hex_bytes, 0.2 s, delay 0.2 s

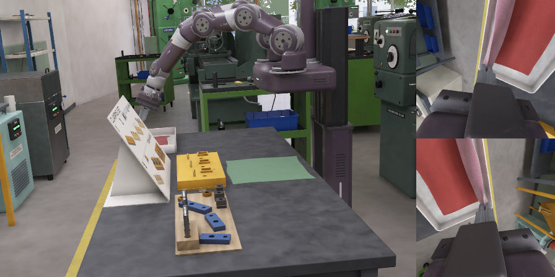R -312 381 2077, -43 90 -3, -90 -43 -6, 2. L -299 381 1879, -43 90 -3, 90 43 6, 2. Base. Camera 506, -1 24 97, 100 6 0

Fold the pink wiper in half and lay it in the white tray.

805761831800800800FFF8038A082E800800800FFF800800800
